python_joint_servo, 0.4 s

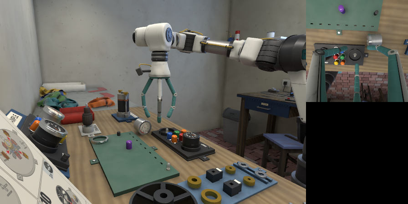R joints 117 56 -109 100 -79 87 -31, 522 -247 934, 0 0 -100, -30 -95 0, 75, tips 0 -42 200, 39 22 200, -38 22 200. Torso joints 280. Camera 746 386 1126, -30 -93 -20, -95 30 1
arm.servo_j([2.035, 0.973, -1.909, 1.743, -1.380, 1.514, -0.534])
arm.gripper.move(0.075)
arm.move_thumb(0.000, -0.042, 0.200)
arm.move_index(0.039, 0.022, 0.200)
arm.move_middle(-0.038, 0.022, 0.200)
torso.move(0.280)

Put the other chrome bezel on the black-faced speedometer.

arm.servo_j([1.957, 0.798, -1.894, 1.380, -1.358, 1.498, -0.707])
arm.gripper.move(0.070)
arm.move_thumb(0.000, -0.041, 0.200)
arm.move_index(0.036, 0.021, 0.199)
arm.move_middle(-0.036, 0.021, 0.200)
torso.move(0.278)
